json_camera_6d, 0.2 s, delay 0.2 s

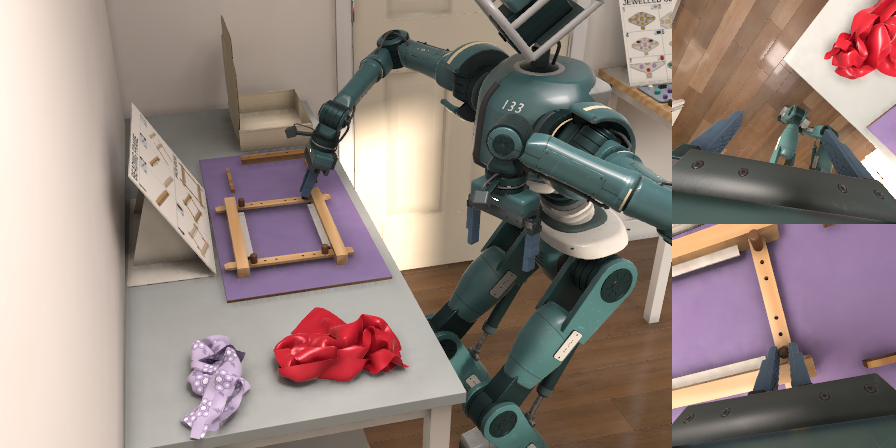R -77 -85 2032, -35 85 40, -17 -48 86, 15. L 281 44 1381, 3 87 49, -65 -36 67, 110. Base. Camera 971, -2 -87 -49
{"right": {"position": [-0.077, -0.085, 2.032], "rotation": [-0.922, -0.229, -0.312, -0.171, -0.482, 0.859], "gripper": 0.015}, "left": {"position": [0.281, 0.044, 1.381], "rotation": [-0.763, 0.339, -0.550, -0.645, -0.361, 0.673], "gripper": 0.110}, "base": [0.000, 0.000, 0.000]}

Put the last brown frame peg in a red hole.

{"right": {"position": [-0.077, -0.085, 2.032], "rotation": [-0.921, -0.226, -0.318, -0.178, -0.481, 0.859], "gripper": 0.030}, "left": {"position": [0.281, 0.044, 1.381], "rotation": [-0.763, 0.339, -0.550, -0.645, -0.361, 0.673], "gripper": 0.110}, "base": [0.000, 0.000, 0.000]}
